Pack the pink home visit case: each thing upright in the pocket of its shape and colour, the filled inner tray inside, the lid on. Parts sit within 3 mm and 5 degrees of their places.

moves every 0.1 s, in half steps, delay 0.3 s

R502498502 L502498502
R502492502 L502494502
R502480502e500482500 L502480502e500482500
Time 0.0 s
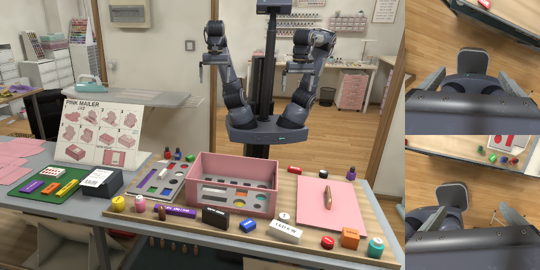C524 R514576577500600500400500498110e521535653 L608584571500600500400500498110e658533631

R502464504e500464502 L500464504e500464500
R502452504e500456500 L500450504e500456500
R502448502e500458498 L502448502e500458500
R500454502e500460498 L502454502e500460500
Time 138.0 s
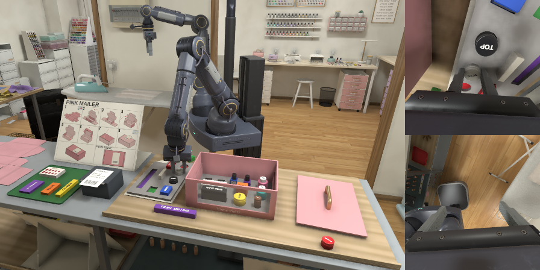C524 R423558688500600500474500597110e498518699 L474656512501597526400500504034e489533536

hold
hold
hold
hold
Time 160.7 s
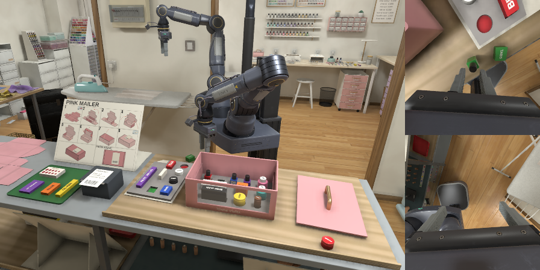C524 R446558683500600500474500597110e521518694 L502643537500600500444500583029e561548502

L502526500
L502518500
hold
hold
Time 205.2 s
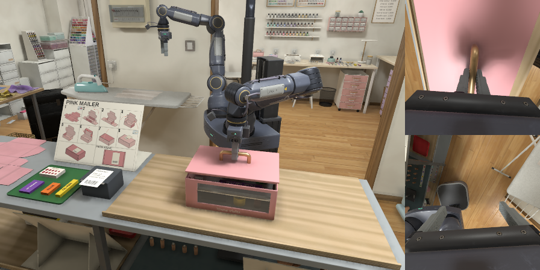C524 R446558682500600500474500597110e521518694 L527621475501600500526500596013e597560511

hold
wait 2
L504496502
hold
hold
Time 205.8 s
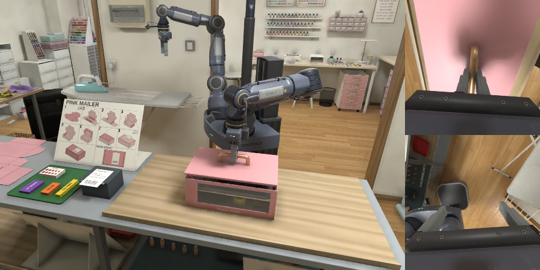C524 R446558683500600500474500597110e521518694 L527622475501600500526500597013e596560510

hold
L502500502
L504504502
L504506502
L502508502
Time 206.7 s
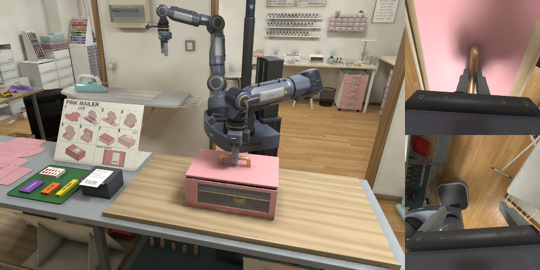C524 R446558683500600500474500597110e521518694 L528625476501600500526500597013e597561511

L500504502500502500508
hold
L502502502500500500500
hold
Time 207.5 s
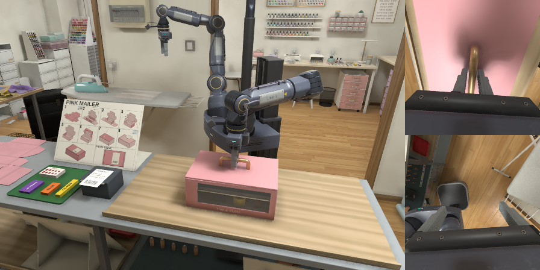C524 R446558683500600500474500597110e521518694 L528627476501600500526500596021e597562510

L500456500
L502434502e497478512
L502420502e495474514
L500422502e493472514
L500436502e491476510
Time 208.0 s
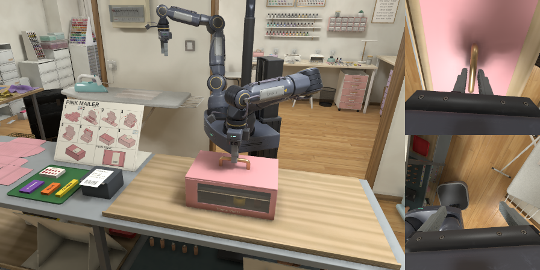C524 R446558683500600500474500597110e521518694 L528621475501600500526500596027e597560511

L500454502500500500500
L500472502
L502484502
hold
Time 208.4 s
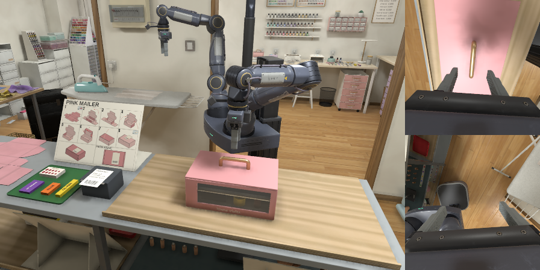C524 R446558683500600500474500597110e521518694 L528605475500600500527500596060e595554514

hold
hold
hold
hold
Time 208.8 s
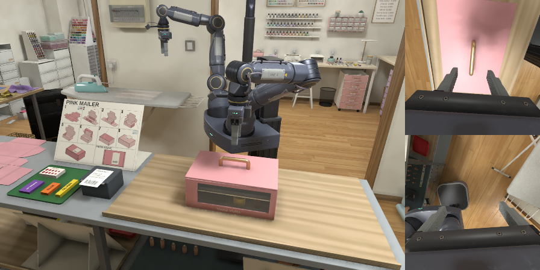C524 R446558683500600500474500597110e521518694 L528603476500600500527500596060e595553514

hold
hold
hold
hold
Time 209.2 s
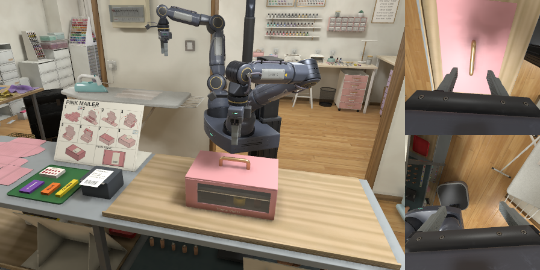C524 R446558683500600500474500597110e521518694 L528603476500600500527500596060e595553514

hold
hold
hold
hold
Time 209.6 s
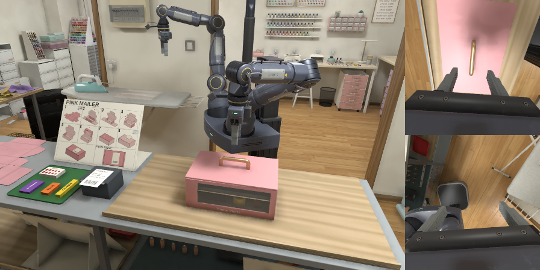C524 R446558683500600500474500597110e521518694 L528603476500600500527500596060e595553514

done
